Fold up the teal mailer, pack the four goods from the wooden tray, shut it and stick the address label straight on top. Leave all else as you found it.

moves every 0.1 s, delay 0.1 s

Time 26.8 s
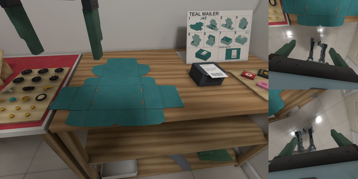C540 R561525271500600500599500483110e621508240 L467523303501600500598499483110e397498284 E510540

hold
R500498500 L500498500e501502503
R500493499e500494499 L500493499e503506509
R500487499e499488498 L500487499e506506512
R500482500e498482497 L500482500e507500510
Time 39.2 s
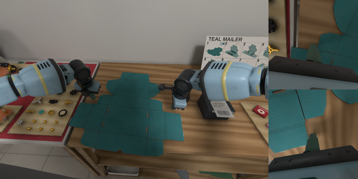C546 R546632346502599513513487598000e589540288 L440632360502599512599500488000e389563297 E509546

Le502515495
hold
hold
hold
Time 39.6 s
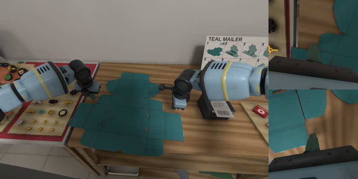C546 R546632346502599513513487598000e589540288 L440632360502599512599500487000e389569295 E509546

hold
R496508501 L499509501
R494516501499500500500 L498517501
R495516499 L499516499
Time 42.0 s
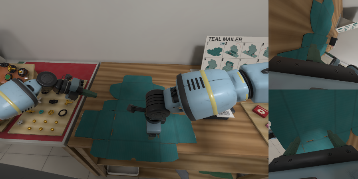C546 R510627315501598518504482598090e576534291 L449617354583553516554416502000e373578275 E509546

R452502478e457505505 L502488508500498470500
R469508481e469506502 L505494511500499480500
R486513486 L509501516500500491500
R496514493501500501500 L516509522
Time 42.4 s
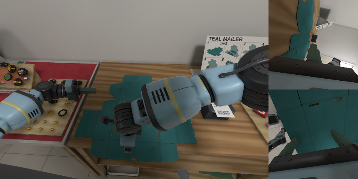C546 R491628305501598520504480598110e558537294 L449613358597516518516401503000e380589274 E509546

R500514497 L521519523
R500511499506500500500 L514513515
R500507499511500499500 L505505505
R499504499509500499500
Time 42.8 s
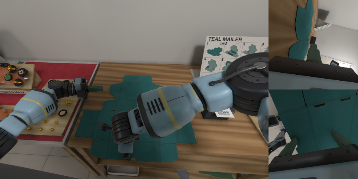C546 R489634303501597524504476597110e555541293 L455618366597514518514401502000e391592282 E509546

R499502499507500500500
R500500498515500499500e491505500
R501498497522500499500e490517500
R500499498517500499500
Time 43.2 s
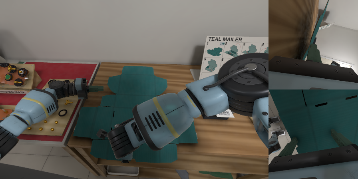C546 R489634302502592539504461592110e552541293 L455618366597514518514401502000e391592282 E509546

R500500500e498510500
R500500502502500500500
hold
L503502501
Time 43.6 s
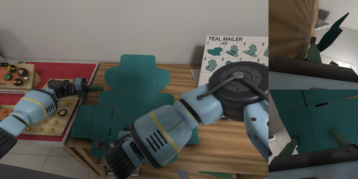C546 R489633301502585552503448585110e550545293 L455617366597514518514401502000e391592282 E509546

L517507503
L531512505
L535511506e522504511
L532507506e520501511
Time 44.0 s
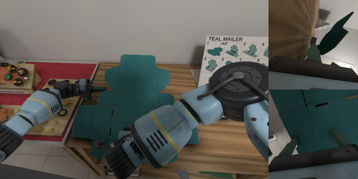C546 R489633301502585552503448585110e550545293 L462620367597514518514401502000e395593284 E509546

L528503506500500500500e518500509
R501501502500500500500 L526502504e516502507
R501501503495500500500 L516500503e509501504
R501501504489500500500 Le503501502
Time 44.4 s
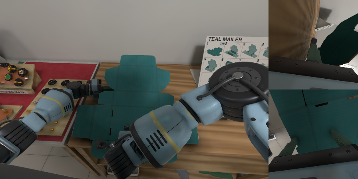C546 R489634301502586551503449586110e551545294 L476622370597514518514401502000e404594288 E509546

R501501504488500501500
R501502504490500501500
R501503503490500501500
R501504502489500500500
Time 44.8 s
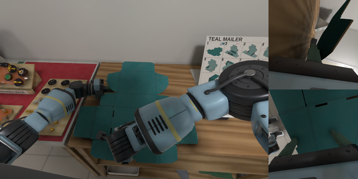C546 R489634302501593537503463593110e555545294 L476622370597514518514401502000e404594288 E509546

R500504502488500501500
R500505502486500501500
R500506502486500501500
R501508502487500501500
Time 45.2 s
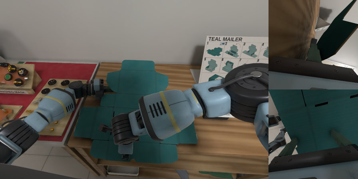C546 R489635303500599517504483599110e559547294 L476622370597514518514401502000e404594288 E509546

R501510502486500501500
R501512502486500501500
R501512501490500500500
hold
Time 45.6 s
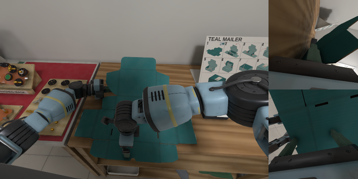C546 R489636303500600500504500600110e560551294 L476622370597514518514401502000e404595288 E509546

hold
hold
L503493499500504498500
L505484494500508495500
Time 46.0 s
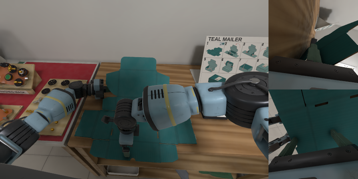C546 R489636304500600499504501600109e560551294 L476622370597514518514401502000e404594288 E509546

L503472484500512492500
L500465472500516491500
L498464460500518492500
L497470451499518494500e475499487
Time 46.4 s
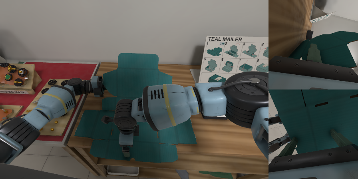C546 R489636304500600500504500600109e560551294 L477609361600502498502400500000e402593288 E509546

L497482445499513497500e467502478
L497492451500508499500
L499500491500501500500
L501506535500495500500
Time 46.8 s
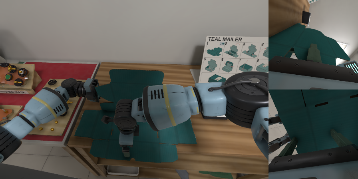C546 R489637304500600500504500600109e560551294 L476602341598499482499400500000e392594281 E509546

L503517557500490502500
L504527557500485504500
L502537548500481508500
L498541541500480512500e508501504
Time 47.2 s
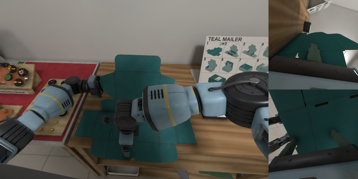C546 R489637304500600500504500600109e559551294 L477608359600501495501400500000e402593288 E509546

L487532533499485510500e504496506
R501507500 L477518527500492505500e506491510
R502500500 L482508517500497502500e506492508
R505493501
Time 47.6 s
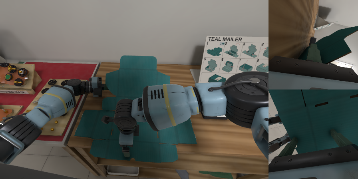C546 R489636303500600499504501600109e560551294 L471620374598513516513401502000e407591292 E509546

R518489504498500502500e521490499 L500500501
R531489506500500505500e538488497
R547493509501501507500e556491491
R556495511501501508500e564495485
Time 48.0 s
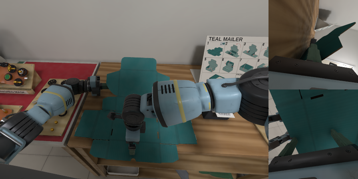C546 R496632305497600498504502600110e569548293 L471620374598513516513401502000e407590292 E509546

R560495513502501508500e566495478
R561497512502501507500e561497474
R561499514501501505500e553498472
R561503515e543500473
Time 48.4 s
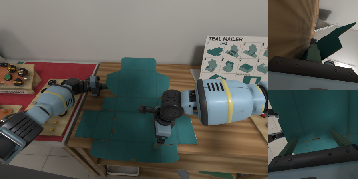C546 R524630311484599501506500600110e601545281 L471621374598514516513401502000e407591292 E509546

R561506516500500501500e536501474
R558508516e529503477
R544510512e518505484
R527512507e508506492
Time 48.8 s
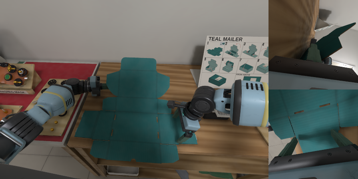C546 R547632317482598501506500600110e612546273 L471621374598514516513401502000e407591292 E509546

R512516503
R504519501
R501516500
hold
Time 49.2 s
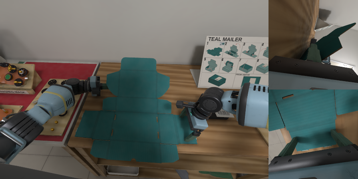C546 R554636320482598501506500600110e615549272 L471621375598514516513401502000e407591293 E509546

hold
hold
hold
hold
L501501504
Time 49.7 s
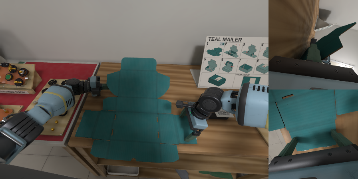C546 R554636320482598501506500600110e615549272 L471621374598514516513401502000e407591293 E509546

L501501505
hold
hold
hold
L511497495
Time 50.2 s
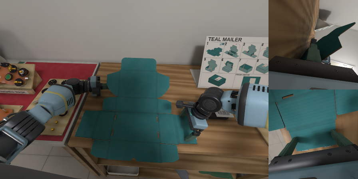C546 R554636320482598501506500600110e614549272 L471621375598514516513401502000e408590294 E509546

L520494488500502498500
L518488483500505496500
L512480481500509494500
L506471474500514492500
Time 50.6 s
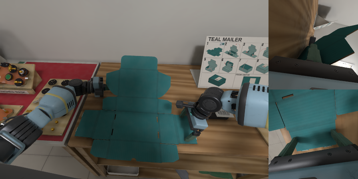C546 R554636320482598501506500600110e615549272 L476618370599511513511401502000e406593291 E509546

L502466466500517491500
L498474460500517496500
L498486457500515502500e474496489
L498501463502510514500
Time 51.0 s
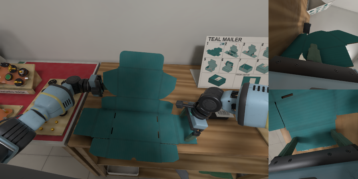C546 R554636320482598501506500600110e614549272 L477606356600501491501400500000e401593288 E509546

L499514471504505525500
L499525476506502530500
L500533477506501530500
L501537480505500529500
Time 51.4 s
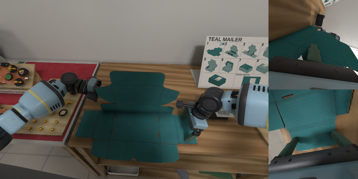C546 R554636320482598501506500600110e615549272 L477610341593532483532405494000e388586284 E509546

L502538484504499526500
L501531488503499516500
L501521490501499506500
L500513494
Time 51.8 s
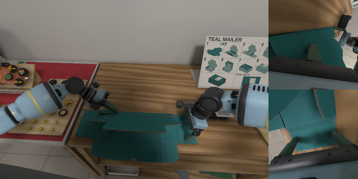C546 R554636320482598501506500600110e614549272 L477624333576563487562422489000e383582284 E509546

hold
hold
hold
hold
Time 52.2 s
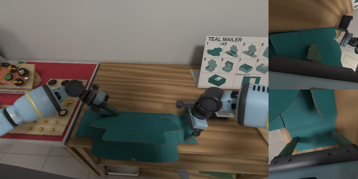C546 R554636320482598501506500600110e614549272 L477625332576563488562423489000e382582283 E509546

hold
L500505500498501500500
L500493512497501491500
L499480526495501481500
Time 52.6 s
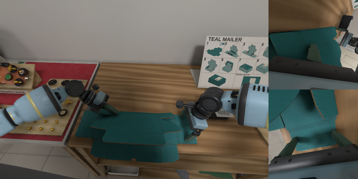C546 R554636320482598501506500600110e614549272 L477625332577563488562422489000e382583283 E509546

L499474533495501472500
L501475533494500467500
L503481537495495465500e534523507
L499485543496490468500e536518508
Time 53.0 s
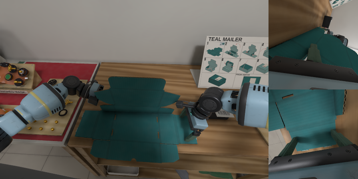C546 R554636320482598501506500600110e615548272 L476615343594530483530405495000e391589284 E509546

L476488532497491480500e515506504
R501514500 L452488517e490493499
R501503501 L442488506
R499492500500500500487 L449490500500500502500
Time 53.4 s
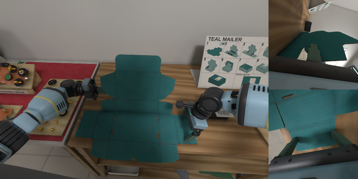C546 R554636320482598501506500600110e614548272 L466609356600499493499400500000e396592286 E509546

R491487493500507500500 L467494492501499511500
R481487484501515501476e501489499 L484498483503498522500
R473492475500522501500e500496500 L493501476503497527500
R467496470500527502500e501513498 L495502474503496529500
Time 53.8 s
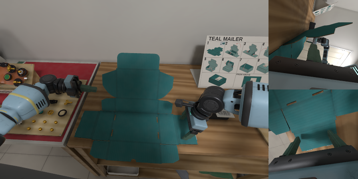C546 R550632316482598503516500599083e615546270 L451606352599516494516401498000e382586279 E509546

R463499466500530502480e500532497 L497503472503496530500
R461497465500533502500e496543497 L497500471504497531500
R460497464499534502475e488551498 L499502470503497531510
R459497463500535502500e479549503 L504504473502498530508
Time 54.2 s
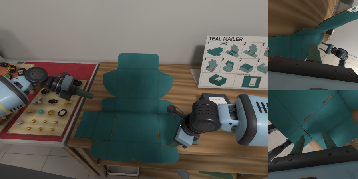C546 R535630302483598511556501583057e615556270 L449607340582557501557418496000e367571271 E509546

R458498462500536502475e470540510 L516510479501499529524
R458497462500535503500e461534515 L533519487500499527500
R462499465502533503485e457532514 L546524492499500526536
R473507473507527502500e461531508 L552527493498501527500
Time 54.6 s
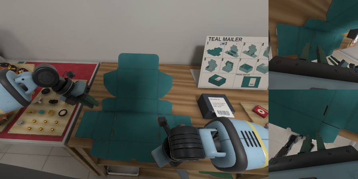C546 R516628284488597520592503539011e598578275 L459613330546589504589454496036e375570283 E509546

R484513484515521501500e467524505 L552525494499501527532
R493520492524516500500e470517505 L550525494499500527500
R498523497530513499492e470520500 L542526495499500523510
R500523499533512499500e468527493 L527528497500501514500
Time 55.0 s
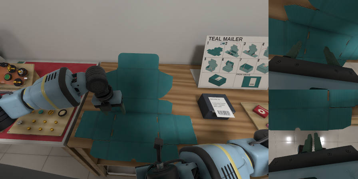C546 R510634278496588548599498511001e584587276 L480623328508600502600492496076e406574301 E509546

R501522500530511499500e470528490 L512527498
R500521504522507500500e479521491 L502516499
R500519507513504500500e489512493 L500505499
R501511505506502500500
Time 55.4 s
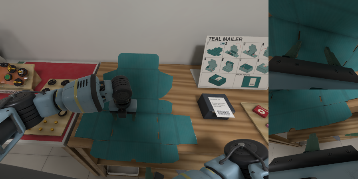C546 R510642278504566575600497497000e575595273 L485632327500600502600500495076e412577302 E509546

hold
hold
hold
hold
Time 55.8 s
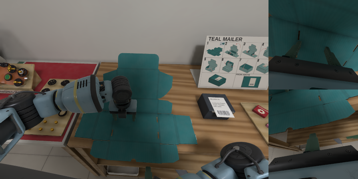C546 R510645280506561579600497495000e574597272 L485632327500600502600500495076e411577302 E509546

hold
L500500499
L499500498
hold
hold
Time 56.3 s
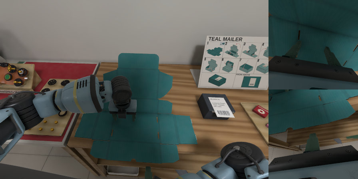C546 R510645280506562579600497495000e574597272 L485632327500600502600500495076e411577302 E509546

R501500501 L501502500
R501499505 L502510499
R502499509 L502517499
R503499511 L501518499499499500500
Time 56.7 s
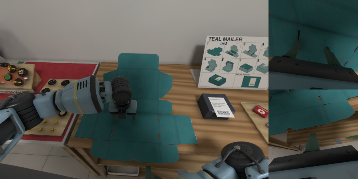C546 R510645281506562579600497495000e575596272 L485633327500600502600500495076e411578301 E509546

R503497511 L501514500
R502492507 L501511500500500500500
R500487503e500493506
R500484503
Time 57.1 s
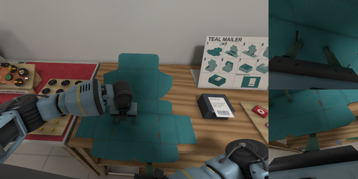C546 R511644285506562579600497495000e577594274 L486637327500600502600500495076e412580302 E509546

R500483504
R501481507
R501479510
R501475516498500505500e511484508
